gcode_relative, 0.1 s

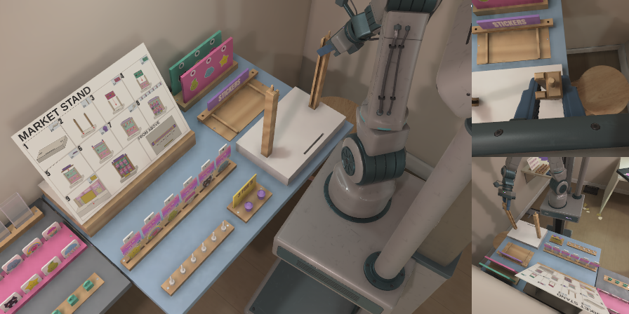R 332 -317 282, 57 -7 -82, -12 -99 0, 23. Base. Camera -18 664 1218, 31 -47 -83, -83 -56 1

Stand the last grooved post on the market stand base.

G91 G1 X-0.3 Y-0.3 Z-1.6 A0.0 B0.0 C0.0 S0.5
